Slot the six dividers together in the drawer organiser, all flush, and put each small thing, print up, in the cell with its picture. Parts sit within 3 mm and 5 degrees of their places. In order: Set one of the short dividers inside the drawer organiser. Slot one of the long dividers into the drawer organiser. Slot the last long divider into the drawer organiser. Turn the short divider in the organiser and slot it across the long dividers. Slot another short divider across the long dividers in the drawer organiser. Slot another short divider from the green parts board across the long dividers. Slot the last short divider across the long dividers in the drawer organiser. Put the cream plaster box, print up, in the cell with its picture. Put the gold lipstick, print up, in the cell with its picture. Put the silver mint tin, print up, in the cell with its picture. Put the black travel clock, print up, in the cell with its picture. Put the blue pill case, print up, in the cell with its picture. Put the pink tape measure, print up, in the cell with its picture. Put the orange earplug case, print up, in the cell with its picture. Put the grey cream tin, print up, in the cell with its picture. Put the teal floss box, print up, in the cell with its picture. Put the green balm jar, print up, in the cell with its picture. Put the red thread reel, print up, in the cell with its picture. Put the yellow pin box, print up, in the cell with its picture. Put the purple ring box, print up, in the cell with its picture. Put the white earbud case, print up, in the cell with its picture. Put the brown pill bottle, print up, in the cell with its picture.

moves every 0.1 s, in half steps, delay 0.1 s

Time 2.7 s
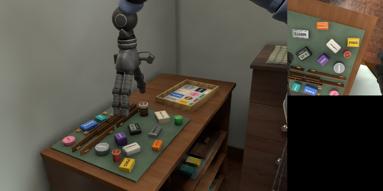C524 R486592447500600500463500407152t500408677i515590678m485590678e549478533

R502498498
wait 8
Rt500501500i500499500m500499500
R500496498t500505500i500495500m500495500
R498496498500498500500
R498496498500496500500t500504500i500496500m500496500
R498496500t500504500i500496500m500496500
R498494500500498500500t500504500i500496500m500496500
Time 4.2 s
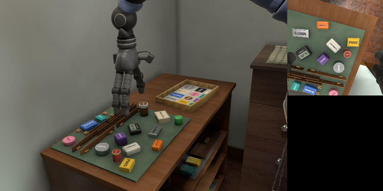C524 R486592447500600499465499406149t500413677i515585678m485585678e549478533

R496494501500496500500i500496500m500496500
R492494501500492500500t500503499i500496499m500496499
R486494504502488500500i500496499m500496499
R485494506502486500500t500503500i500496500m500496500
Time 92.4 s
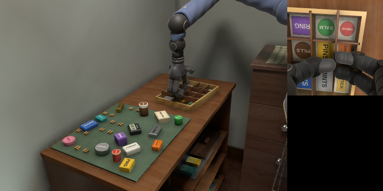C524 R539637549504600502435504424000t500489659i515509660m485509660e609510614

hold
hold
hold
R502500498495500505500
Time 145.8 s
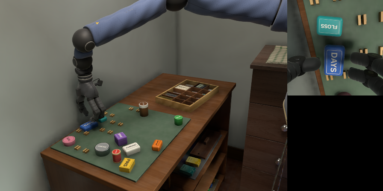C524 R434636502497600501572503430047t500464660i515534660m485534660e535518538

R498528502
R499530504497498496500
R499526504t500499500
R499518504
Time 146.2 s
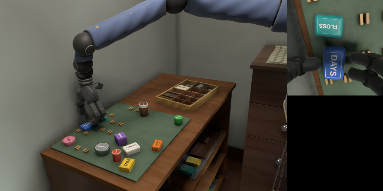C524 R433641502497600501572503430047t500464660i515534660m485534660e534521538

R498510502497500494500
hold
hold
hold
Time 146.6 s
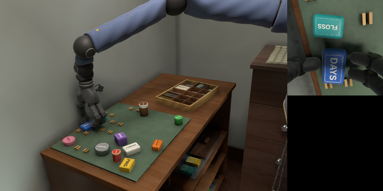C524 R433643502497600501572503430047t500464660i515534660m485534660e534523538

R500490500498500498500
R500480498500500500500e499488490
R502470498
R502466498
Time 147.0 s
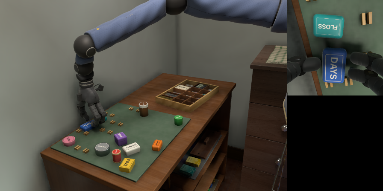C524 R433642502496600501571504430047t500464660i515534660m485534660e535521538

R502470498
R500478498
R500486498
hold
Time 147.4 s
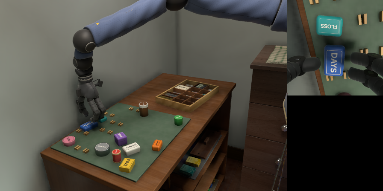C524 R433637502497600501572503430047t500464660i515534660m485534660e535517538

hold
hold
R500508500500500498500t500500501
R500518502497500496500t500500501
R501528504497498496500
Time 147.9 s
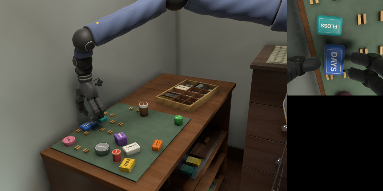C524 R433636502497600501571503430047t500464660i515534660m485534660e535518538

R499530504497498496500
R498526502t500499500
R498520502
hold
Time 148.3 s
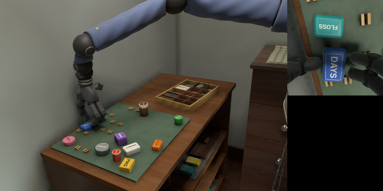C524 R433642502498600500572502430046t500465661i515534660m485534660e534521538

R500504502t500498499
hold
hold
R500490500498500498500t500497500
R500480498500500500500t500497500
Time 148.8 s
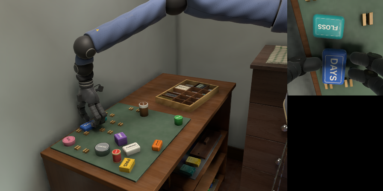C524 R433643503497600501572503430046t500465660i515534660m485534660e534522538

R500470498
R500466498
R500470498
R500478500
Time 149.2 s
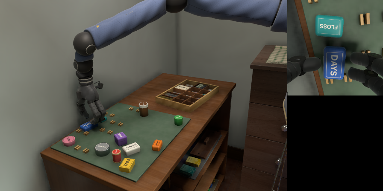C524 R433639502497600501572503430047t500465660i515534660m485534660e535519539

R500488500
hold
R500494500
hold
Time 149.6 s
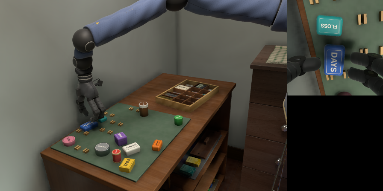C524 R433636502497600501572503430047t500464660i515534660m485534660e535518538

R500498500
R500508502500500498500
R500518502497500496500t500498500
R501528504
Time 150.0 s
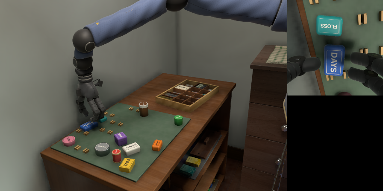C524 R433637502497600501571503430047t500464660i515534660m485534660e535518538

R499530504497498496500
R499526504
R498520502
hold
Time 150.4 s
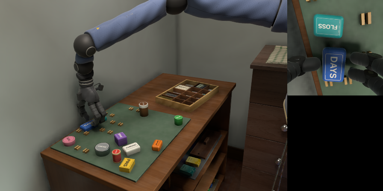C524 R433642502497600501572503430047t500464660i515534660m485534660e534522539

hold
hold
R500490500499500496500t500499500
R500480498500500500500
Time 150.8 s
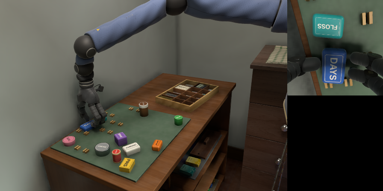C524 R433643502496600501572503430047t500464660i515534660m485534660e534523539

R500470498
R502468500
R502470498
R502478498
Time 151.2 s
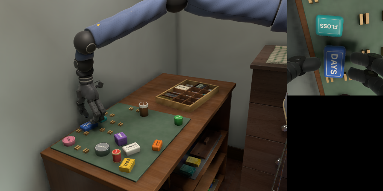C524 R433638502496600501571504430047t500464660i515534660m485534660e535519540

hold
R500494498
hold
hold
R500506500500500498500
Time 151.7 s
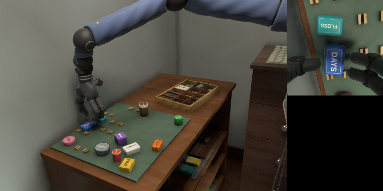C524 R433636502496600501571503430047t500464660i515534660m485534660e535518539

R500518502499498496500t500499500e489516479
R501528504497498494500t500500501
R499530504t500500501
R498526502t500499500
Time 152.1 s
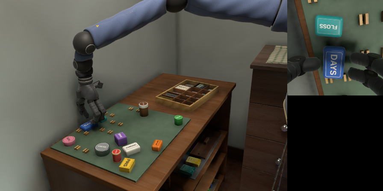C524 R434640502497600500572502430047t500465660i515534660m485534660e535519538

R498520502t500499500
hold
R500504502t500498500
hold
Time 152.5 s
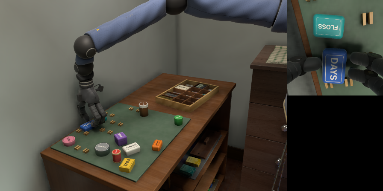C524 R433643503497600501572503430046t500465660i515534660m485534660e534522538

hold
R500490500499500496500
R500480498500500500500
R499470496t500497500
R502466498
R502472500
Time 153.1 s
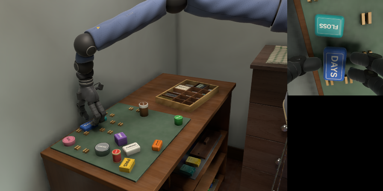C524 R433640502496600501571504430046t500465660i515534660m485534660e535520539

R500478500t500498499
R500486500
Rt500499499
R500496500
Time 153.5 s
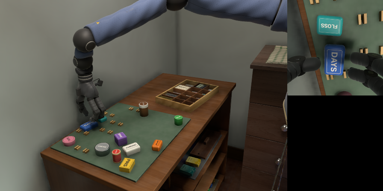C524 R433636502496600501571503430047t500464660i515534660m485534660e535518539

hold
R500498500500502500500
R500502500500510498500
R500506500499520496500
R502508500497524496500
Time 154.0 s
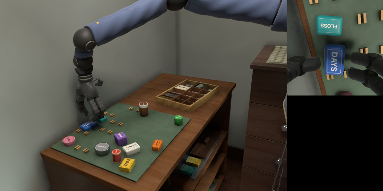C524 R433636502496600501569503428047t500464659i515534660m485534660e535518539

R502510500497524496500
R502506500497518496500t500501500
R504502497500510498500
R504498497500506500500t500502499
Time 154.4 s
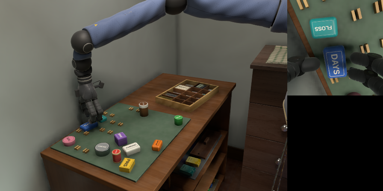C524 R433638503499600500557500418048t500463659i515534660m485534660e534522538

R502498498500502500500
hold
hold
R502504498
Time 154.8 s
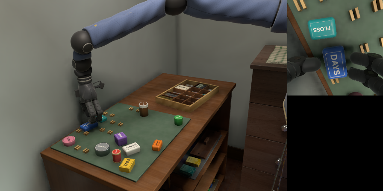C524 R433639502499600499555500417047t500465659i515534660m485534660e534522538

R502512498
R502516498
R502518498
R502514498
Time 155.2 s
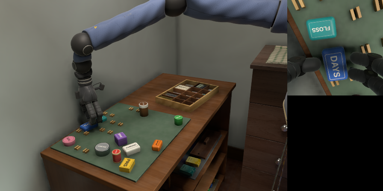C524 R433641502499600500555500417046t500465659i515534660m485534660e534524538

R504510497
hold
hold
hold
